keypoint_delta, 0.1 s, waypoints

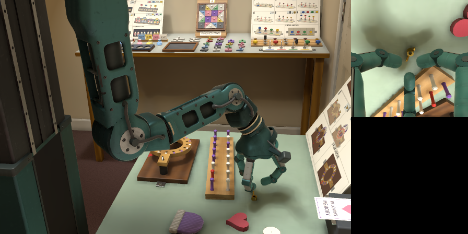R 170 555 839, 0 100 0, -100 0 -1, 25, tips 0 -21 136, 18 10 136, -18 11 136. Base. Camera 595, -2 40 92, 100 5 0

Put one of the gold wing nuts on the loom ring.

R501502499505499500496500500t500500500i500501500m499500500 B500500500
